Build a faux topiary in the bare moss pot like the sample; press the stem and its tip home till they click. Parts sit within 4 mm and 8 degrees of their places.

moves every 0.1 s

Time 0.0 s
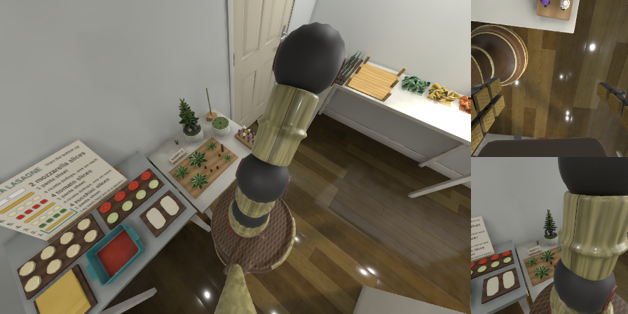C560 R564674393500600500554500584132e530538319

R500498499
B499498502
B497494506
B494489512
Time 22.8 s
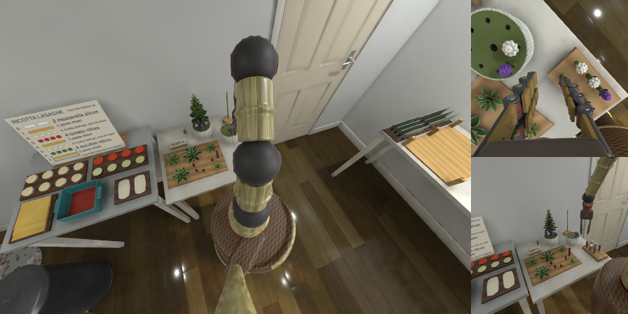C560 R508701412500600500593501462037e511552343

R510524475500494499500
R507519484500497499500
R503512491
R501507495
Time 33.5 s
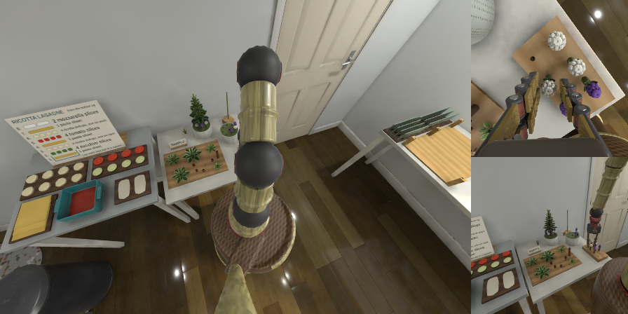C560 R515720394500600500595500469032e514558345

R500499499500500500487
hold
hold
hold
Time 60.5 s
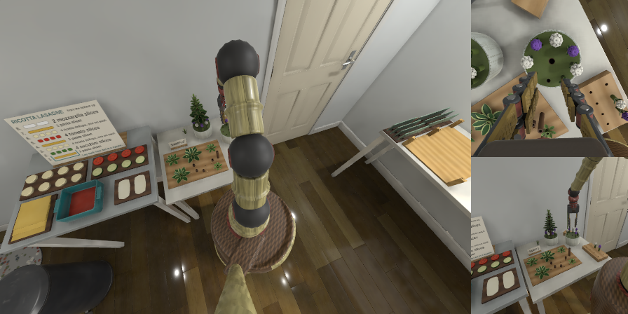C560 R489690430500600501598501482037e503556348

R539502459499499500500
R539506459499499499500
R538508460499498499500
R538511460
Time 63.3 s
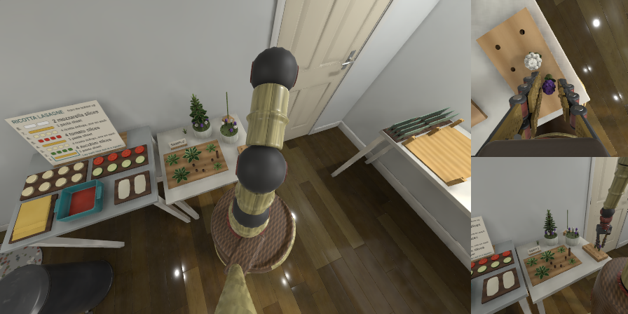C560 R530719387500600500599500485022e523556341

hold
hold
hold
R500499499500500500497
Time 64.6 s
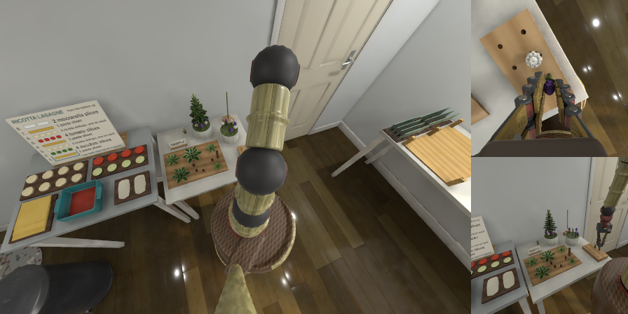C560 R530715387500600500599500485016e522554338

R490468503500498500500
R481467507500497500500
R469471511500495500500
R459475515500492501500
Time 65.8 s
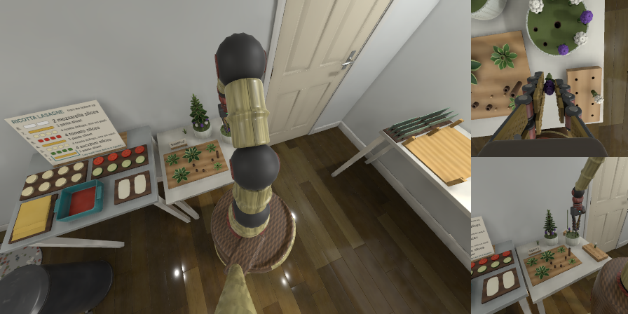C560 R488688416501600499596500527016e503550339

R477493538501494501500
R481500533501496501500
R487509523
R492516514
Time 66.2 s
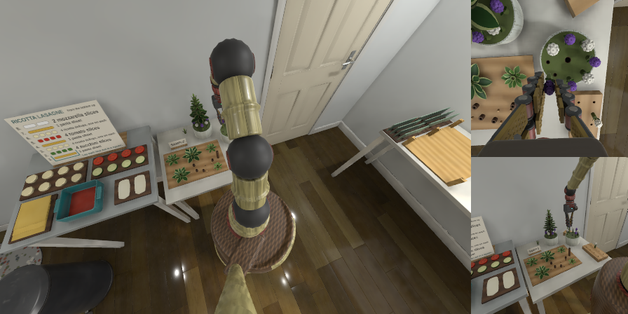C560 R479688430500600499594500533016e498556348

R497521505501500500500
R499520501
R500513499
R501506498
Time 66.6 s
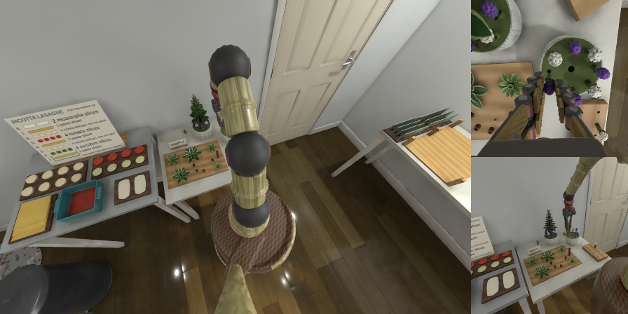C560 R478697432500600500594500533016e497561353

hold
hold
R500498499
hold
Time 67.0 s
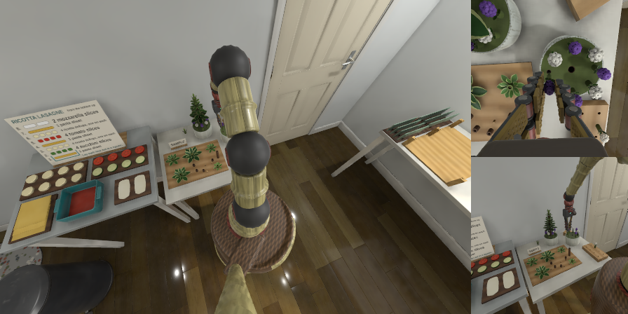C560 R478698432500600500594500533016e497561353

hold
R500501499
R500504499
R500507499
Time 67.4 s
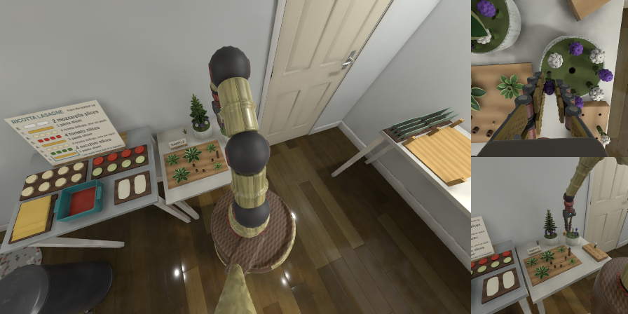C560 R478699432500600500594500533016e497562354

R500508499
R500511498
R500513498
R500510498
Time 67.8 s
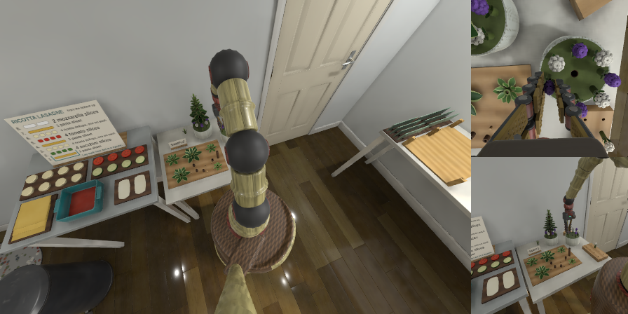C560 R478705432500600500594500533016e496565356

R500504499
hold
hold
Re498500508
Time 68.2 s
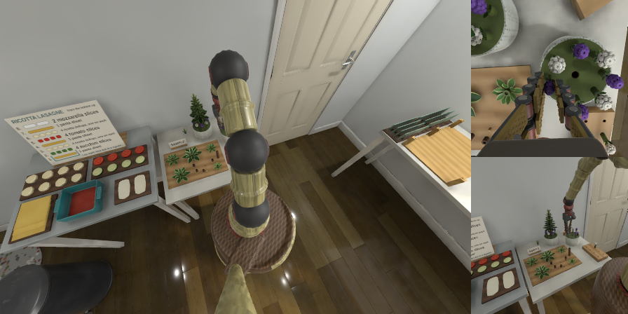C560 R478706432500600500594500533016e496566357

hold
hold
R501499498500500500513
hold
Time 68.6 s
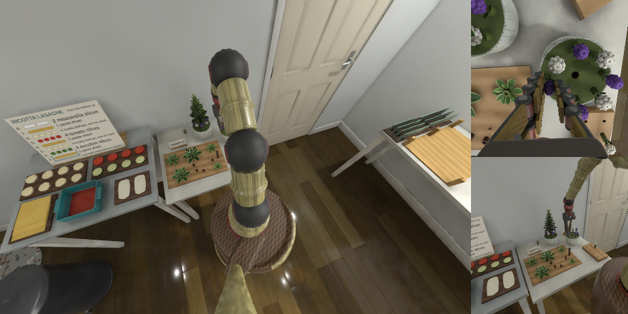C560 R478706432500600500594500533016e496565357

hold
R500498499
hold
hold
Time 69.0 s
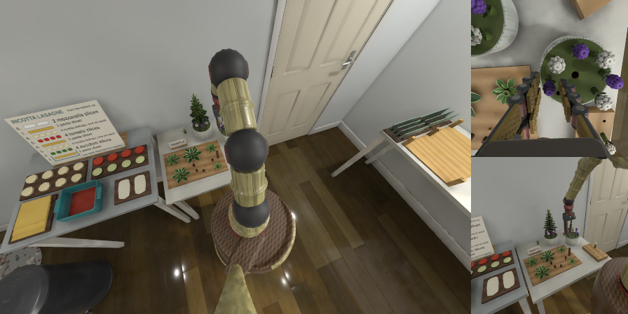C560 R478706432500600500594500533029e496565357

hold
hold
hold
hold
R500494499
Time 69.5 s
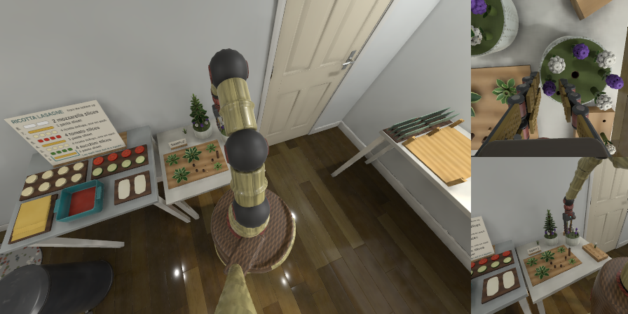C560 R478706432500600500594500533029e496565357

R500489499
R501480498
R503473496500499500508
R508470493500497500500
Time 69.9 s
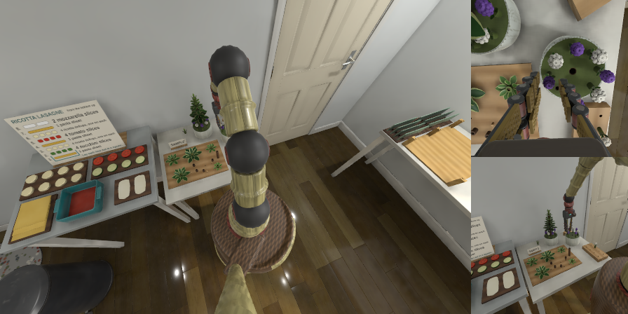C560 R478699432500600500594500533029e497561353

R515473489500494500500
R525482483500491500500
R533491476500488500500
R539502471500485500500
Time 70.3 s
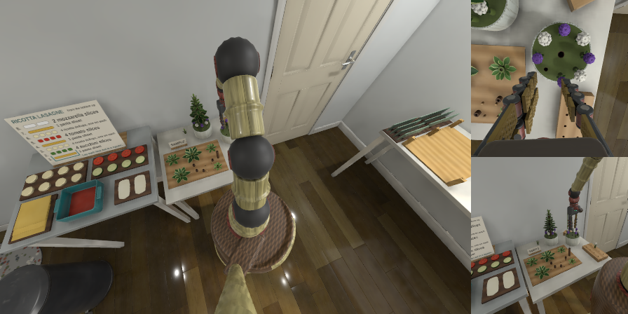C560 R488691425500600500589500545037e502554346

R542508469500482500500
R543514469499481499500
R542516470500482499500
R541519470500483499500
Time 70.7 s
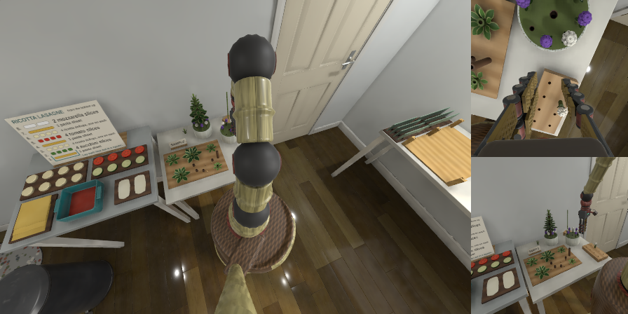C560 R506697413499600500574500568037e510551341

R541519470500483499500
R537519473500486499500
R532519477500490500500
R524517482500493499500
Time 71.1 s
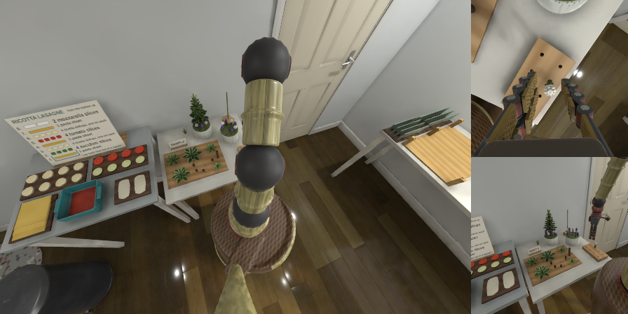C560 R522706402499600500558500581037e518552340

R516515487500496499500
R508509493
R503505496
R501501498
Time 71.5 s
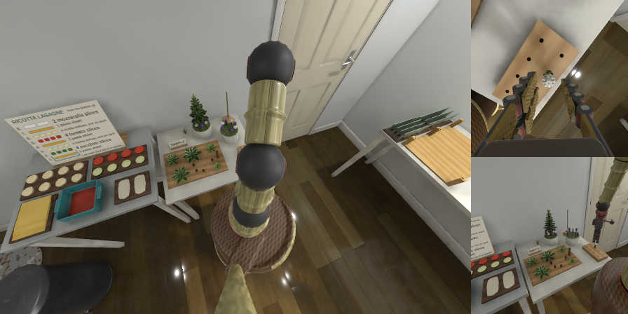C560 R526711398500600500555500583037e520554342

hold
Re501500507
hold
hold
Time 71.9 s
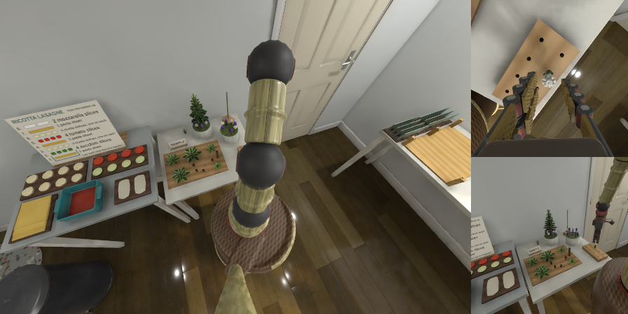C560 R526712398500600500555500583037e520554342

R501503499
R501508498
R500514498499499500500
R500517499500499500495
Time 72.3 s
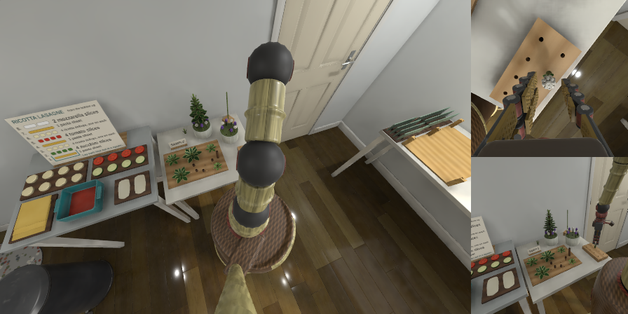C560 R527715398500600500555500584037e521556345

R500513499500500500500
R500507498
hold
hold
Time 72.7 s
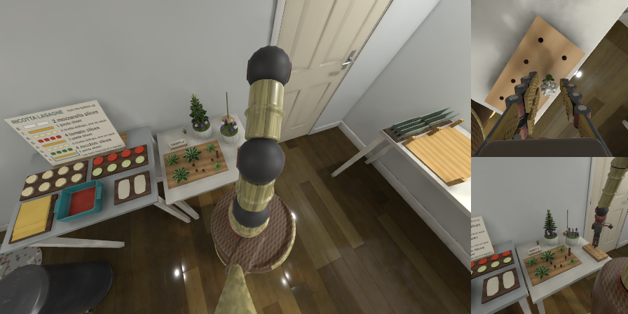C560 R526720398500600499555501584032e521559348

hold
R501498499500500500487
hold
hold
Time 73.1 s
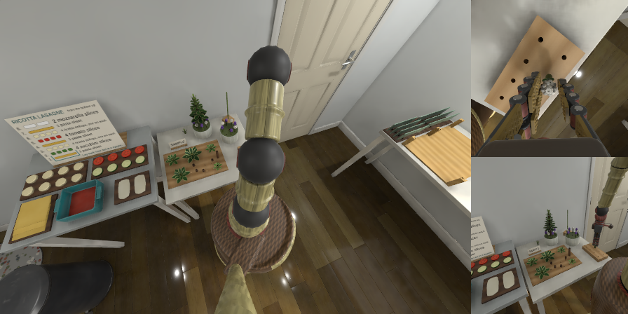C560 R527720398500600499555501584022e521559348

R500499499
hold
R500499499501500500497
hold
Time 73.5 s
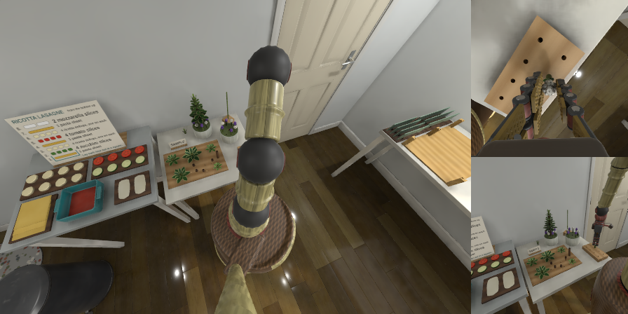C560 R527720398500600500555500584020e521559348

R500498498500500500500
hold
hold
R500495499
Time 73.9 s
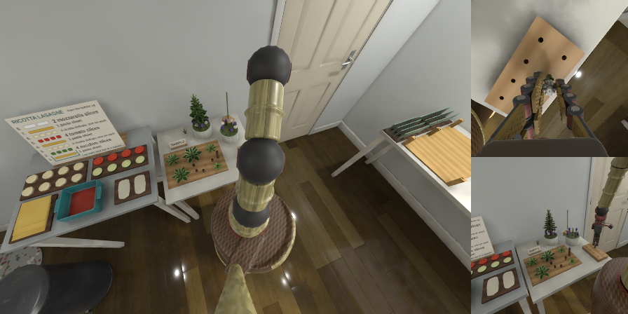C560 R526720398500600500555500584019e521559348

R500490499
R500482499
R498477499
R491475500
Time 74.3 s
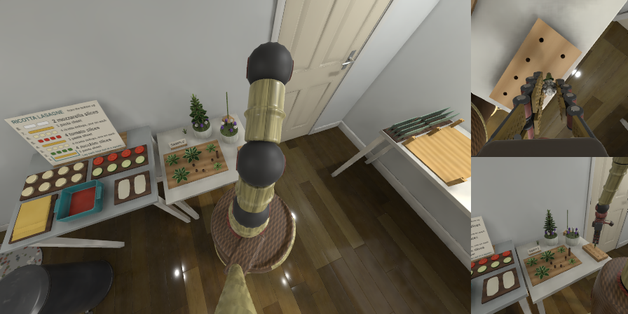C560 R526713398500600500555500584019e520555343

R481475502
R469475503500501500500
R460475505
R456475508
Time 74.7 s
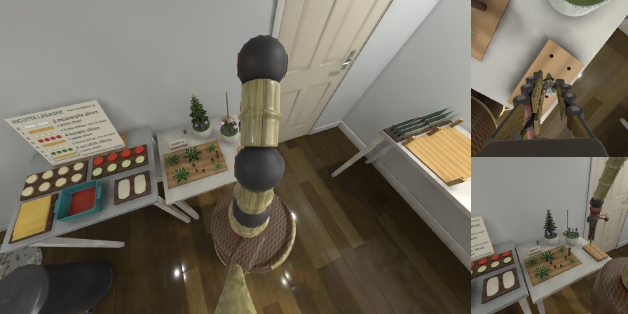C560 R514703400501600500556500583019e513549338

R455475513500501501500
R458475520500502501500
R463476527
R469477533500501501500
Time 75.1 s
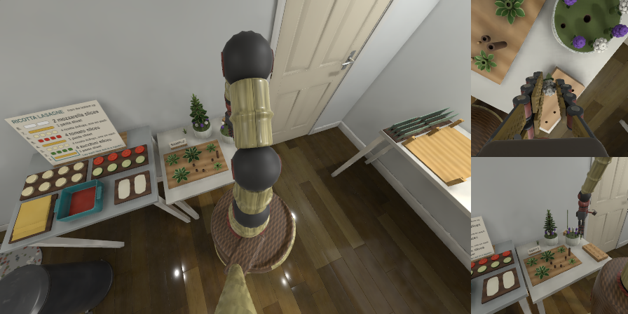C560 R496693409501600500557499582019e506548337

R474480535500501501500
R479487533500501501500
R483495527
R488507518
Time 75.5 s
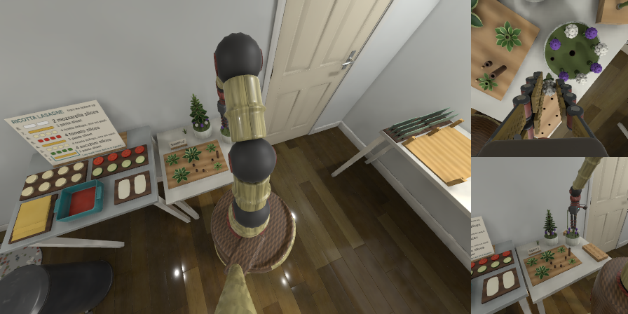C560 R486688423500600499558500581019e502551344

R493515511
R498520504
R500519501
R501513499
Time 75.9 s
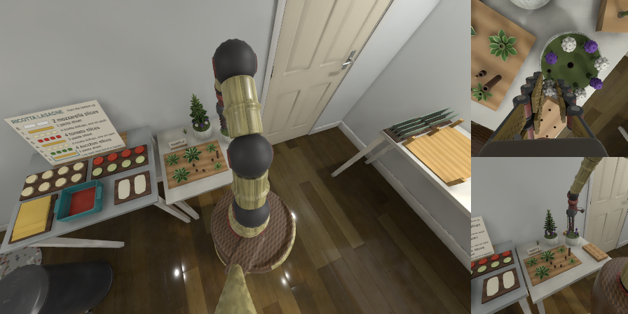C560 R484696426500600499558500581019e500557349

R500506498
R500501498
hold
hold
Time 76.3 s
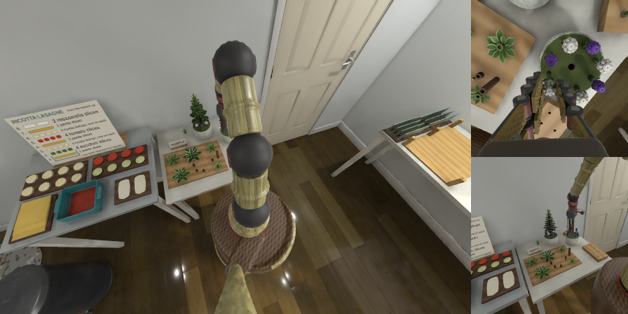C560 R484698426500600500558500581019e500558350

R501501499
R501505498
R501508498
R501508499
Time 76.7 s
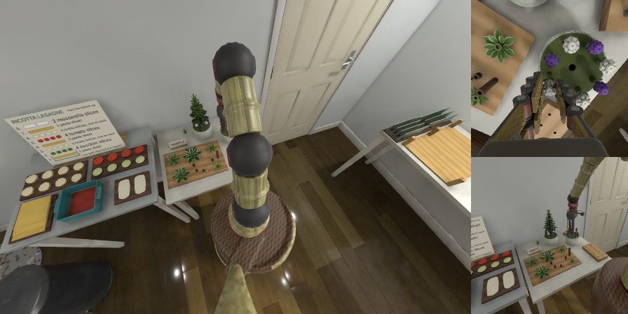C560 R485701426500600500558500581019e500559351

R501510499
R500512499
R500509498
R500504498
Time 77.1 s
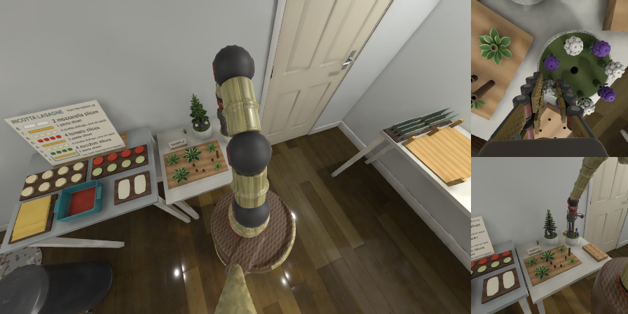C560 R485706426500600500558500581019e499562354

hold
hold
R500500499500500500514
hold
hold
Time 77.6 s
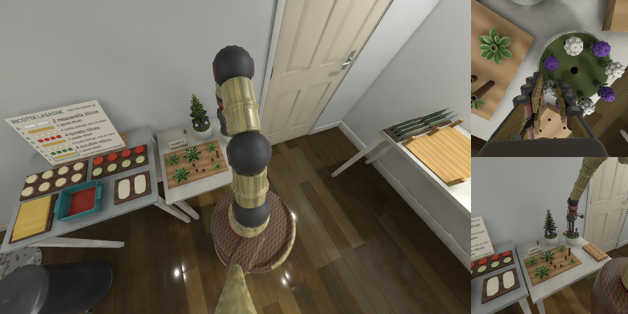C560 R484706426500600500558500581019e499562354

hold
hold
hold
hold
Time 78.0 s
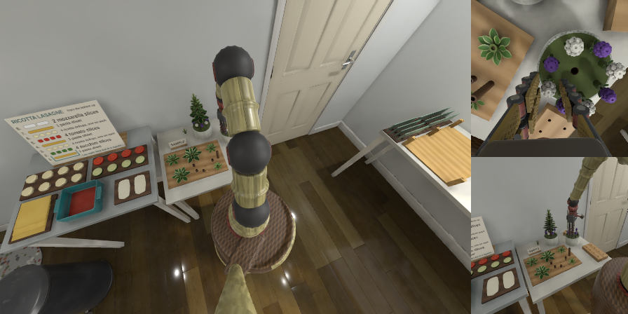C560 R484707426500600500558500581033e499562354

hold
hold
hold
R500494499
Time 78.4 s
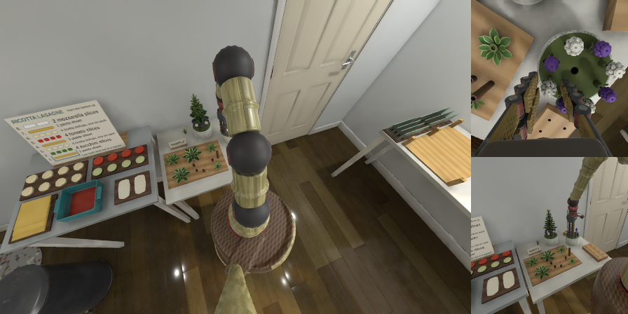C560 R484706426500600500558500581033e499562354

R500488499
R501479499
R501472500500501500493
R500462506500502500500
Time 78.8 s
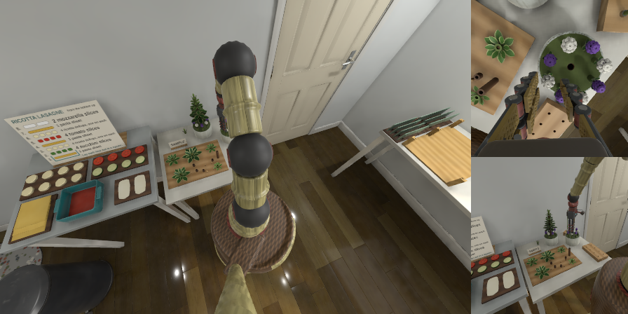C560 R485697426500600500559500581033e500558350

R500456513500504500500
R501455523500507500500
R501457531499509500500
R500461537500512500500
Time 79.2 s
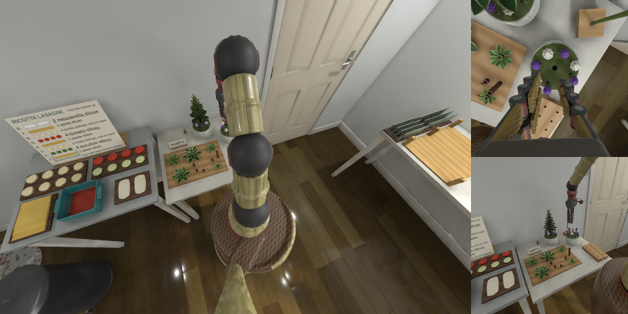C560 R485679438500600500568500574026e501554349

R500464540500514500500
R500466541500515500500
R500468543500514500500
R501471543501512500500
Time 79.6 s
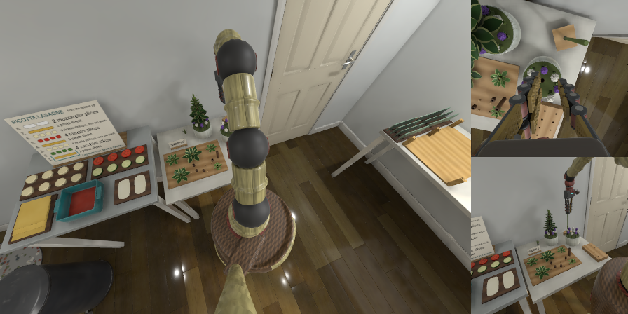C560 R484665457500600499582501558026e501560357

R501475543501510500500
R501482538501507500500
R500491532501505500500
R500500523
